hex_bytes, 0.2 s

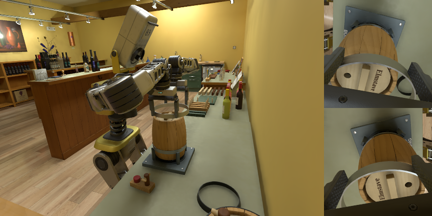R -3 272 754, 4 100 8, -93 0 37, 101. L 58 271 908, -2 100 -8, 93 -1 -37, 100. Base. Camera 554, -2 31 95, 100 5 0

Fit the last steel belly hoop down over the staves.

80387F80780080080016B809789815800800800177800800800
